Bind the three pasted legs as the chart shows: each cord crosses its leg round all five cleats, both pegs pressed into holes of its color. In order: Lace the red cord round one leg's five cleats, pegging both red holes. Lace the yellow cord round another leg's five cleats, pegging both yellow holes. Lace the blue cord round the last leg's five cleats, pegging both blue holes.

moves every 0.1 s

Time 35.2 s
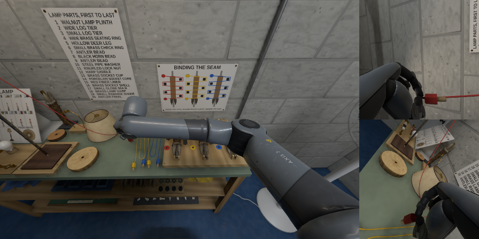C540 R443601344505598520407498537000t517538608i524551609m506544569r487541561e550563306 L344447324430530565459558429000t517462608i524449609m506456569r487459562e379527246 E500540

R535491535506510498500 L478477471507493502500
R537495536507510498500 L478478471507493502500
R537496536507509498500 L479479469507493501500
R539496538507510498500 L478479466507493501500t500497499i500504498r500499500
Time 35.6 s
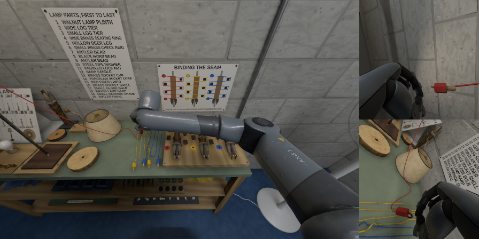C539 R459598360512595528413496550000t517540607i524551609m506544569r487541561e559561306 L334437310424523560465565432000t518461608i524450609m506456569r487459562e380524242 E500540

R542498541507510499500 L480481468506493501500t500498499
R539498538507509499500e518496499 L482482469506493502500
R536500535506509498500 L481484467506493501500
R531504530506508498500 L479486465506493501500i500502499
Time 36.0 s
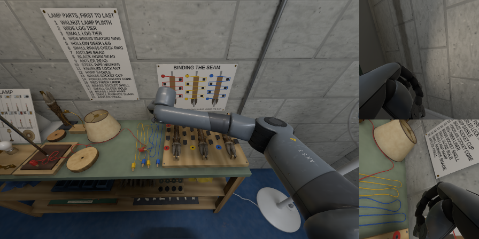C540 R475598375518592535421492561000t517539607i524550609m506544569r487541561e566561306 L325430295418516554471570435000t517461608i524450609m506456569r487459562e380522238 E500540

R525511525505506499500 L479486462506492501500
R519517519 L481486462506492500500
R513521514501501500500 L484488466505493500500
R510522510 L489493476504495501500
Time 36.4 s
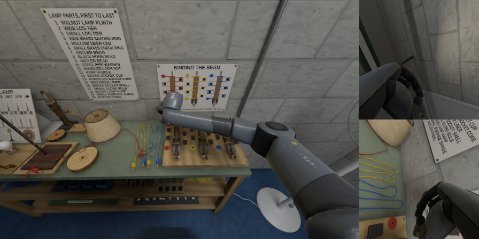C540 R483606384520591537423491564000t517539607i524550609m506544569r487541561e569564305 L317425280412512546477575438000t517461608i524450609m506456569r487459562e381519233 E500540

R508521508 L494497488
R507518507
R505512505 L500499500500499500500i500501499
R503505502
